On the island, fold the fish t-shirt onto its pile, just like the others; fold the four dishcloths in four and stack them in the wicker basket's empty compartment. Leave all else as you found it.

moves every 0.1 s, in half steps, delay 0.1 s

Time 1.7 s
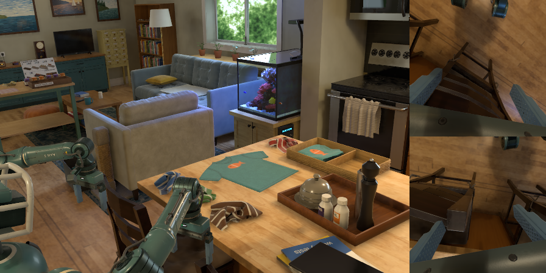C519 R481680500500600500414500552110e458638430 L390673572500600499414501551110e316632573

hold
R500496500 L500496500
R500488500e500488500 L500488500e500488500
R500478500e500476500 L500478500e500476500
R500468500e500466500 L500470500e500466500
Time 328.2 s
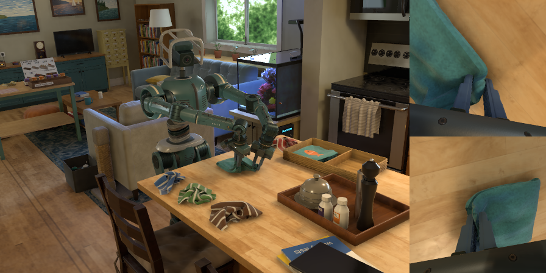C519 R528699703493596525441476577007e462631711 L553707714468594509588533466018e557643782

hold
hold
hold
L491508504503500506491
L489508504506500509491
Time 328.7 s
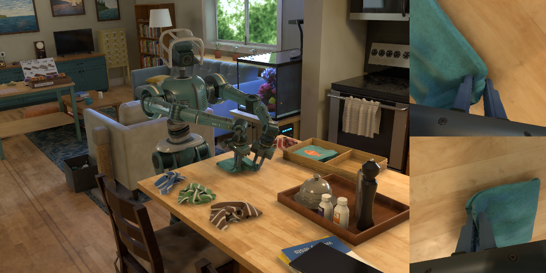C519 R528699703493596525441476577007e462631711 L553707714467594509587534466016e557643782

L489508504504500507492
L494508503502500502495
hold
hold
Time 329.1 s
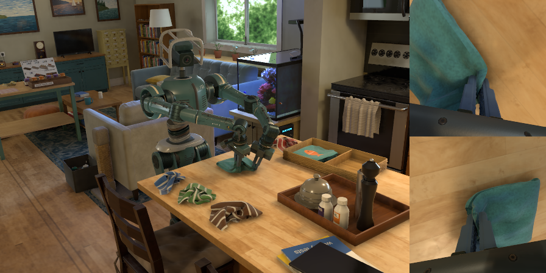C519 R528699703493596525441476577007e462631711 L551708715464593510586537466007e555644781

hold
L499494504500502500500
L499482506500504498500
L501474506499504496500
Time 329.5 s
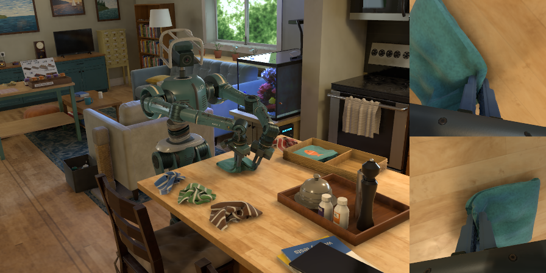C519 R528699703493596525441476577007e462631711 L551706715464593511586537465007e557643782

L501472506497504496500
L499472506498506498500
L501474504500506498500
L498482502
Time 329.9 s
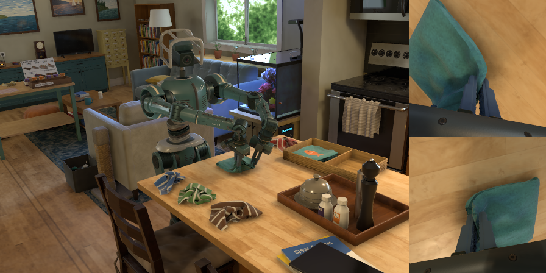C519 R528699703493596525441476577007e462631711 L551700717467594511585535461007e560639784

hold
hold
hold
R501510496495500497500
R502520491490502492500
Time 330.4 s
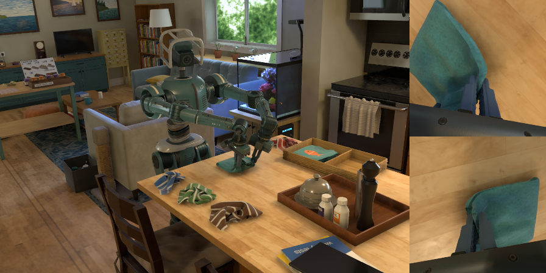C519 R528699703494597525441476577007e461631711 L551699717467594511585535461007e560639784

R504522491488502492500e486496493
R504518491490502492500e489492494
R503510495
R500504498498500498500
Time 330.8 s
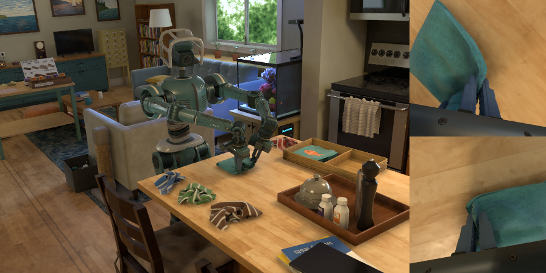C519 R529704701500598518441486579007e459630709 L551699717467594511585535461007e560639784

hold
hold
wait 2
R500500500500500500533
hold
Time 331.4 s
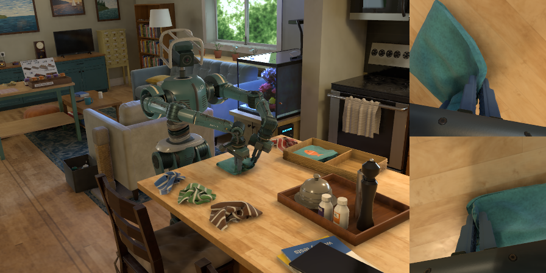C519 R529704701500599517440486579007e459630709 L551699717467594511585535461007e560639784

hold
hold
hold
hold
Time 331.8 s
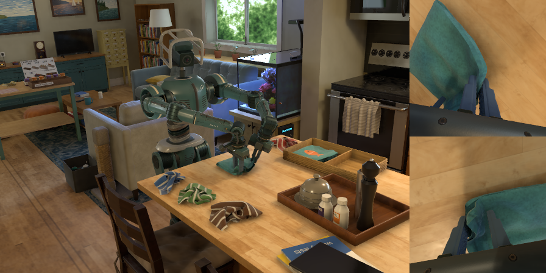C519 R529704701500599517440486579039e459630709 L551699717467594511585535461007e560639784

R502502500496500499500
R505504495488502492500
R508504488483504487500
R509504484483506487500
